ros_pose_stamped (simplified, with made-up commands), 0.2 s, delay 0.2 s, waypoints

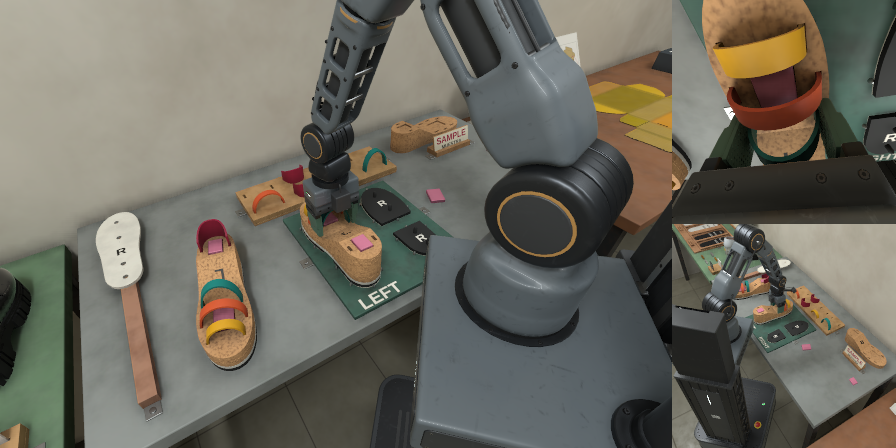R 369 -188 67, 0 0 -100, -72 -69 0, 68. Base. Camera 203 361 555, 21 -72 -66, -97 -24 -5
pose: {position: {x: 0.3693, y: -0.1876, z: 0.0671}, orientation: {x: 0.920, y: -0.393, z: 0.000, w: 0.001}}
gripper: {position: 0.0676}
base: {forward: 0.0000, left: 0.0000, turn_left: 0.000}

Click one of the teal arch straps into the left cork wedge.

pose: {position: {x: 0.3692, y: -0.1875, z: 0.0571}, orientation: {x: 0.919, y: -0.393, z: 0.000, w: 0.001}}
gripper: {position: 0.0567}
base: {forward: 0.0002, left: 0.0000, turn_left: 0.000}
